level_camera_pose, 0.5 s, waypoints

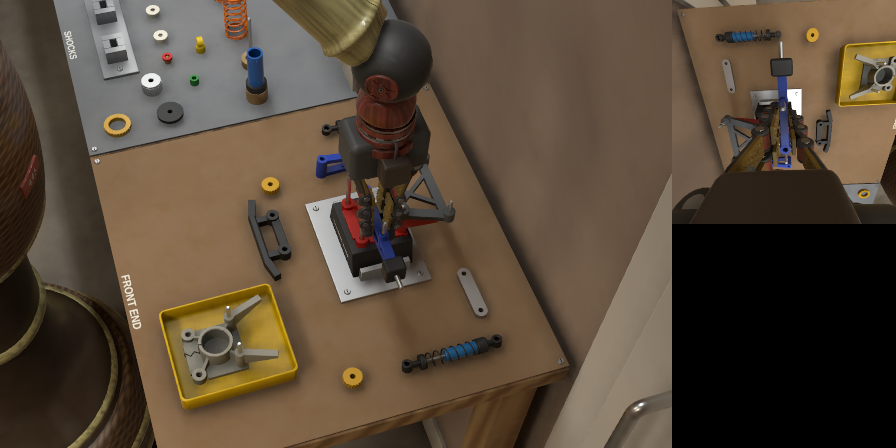R 73 1033 737, 0 100 0, -95 0 -30, 10. Camera 1191, 2 82 58, 100 -2 0
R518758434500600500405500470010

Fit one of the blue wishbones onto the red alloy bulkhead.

R518760434499600500405499469002
